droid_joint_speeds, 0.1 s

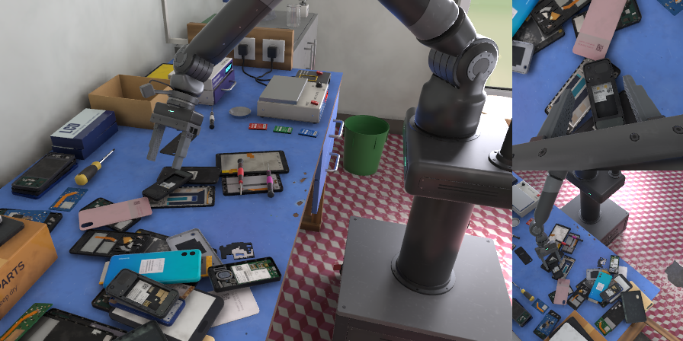R joints -31 46 -15 91 69 42 80, 673 356 79, 14 58 -80, 94 -33 -7, 68. Camera 259 1092 582, 22 -81 -55, -96 -26 0

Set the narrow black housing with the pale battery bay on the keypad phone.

[0.02, 0.09, 0.05, -0.01, 0.07, -0.06, -0.09, 0.38]
